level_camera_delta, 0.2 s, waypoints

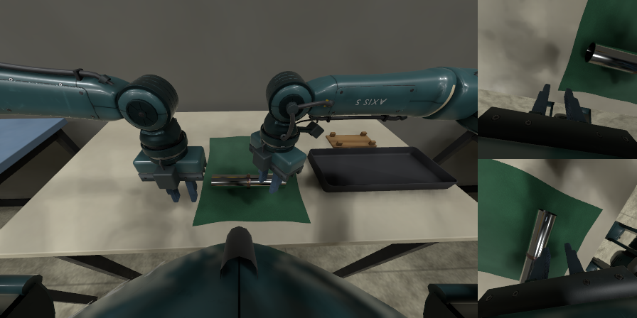R 71 314 233, -1 100 -4, 56 -2 -83, 29. L -120 308 193, 0 100 -8, 100 0 1, 29. Base. Head 0 45. Camera 381, 0 71 71, 100 0 0

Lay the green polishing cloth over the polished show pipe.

R511500489498481500500 L500500500 B500500500
